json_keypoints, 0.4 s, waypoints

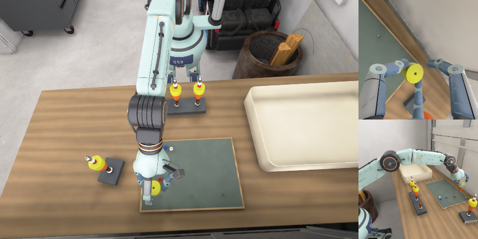R 784 -117 141, 58 -9 -81, 27 -92 29, 46, tips 0 -32 146, 25 15 145, -27 16 147. Base. Camera 842 -24 689, -46 -1 -89, 5 100 -4
{"arm": {"points": [714.2, -106.4, 238.3, 775.3, -86.5, 131.8, 793.2, -146.7, 151.1], "thumb": [0.0, -31.7, 146.2], "index": [25.0, 14.6, 145.3], "middle": [-27.2, 16.5, 146.6]}, "base": [0.0, 0.0, 0.000]}

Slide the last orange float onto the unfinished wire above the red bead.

{"arm": {"points": [587.2, -108.1, 313.6, 644.6, -91.5, 205.0, 659.6, -149.5, 221.9], "thumb": [0.0, -29.8, 145.6], "index": [25.2, 14.6, 145.2], "middle": [-25.1, 13.5, 146.1]}, "base": [-0.2, 0.0, 0.000]}
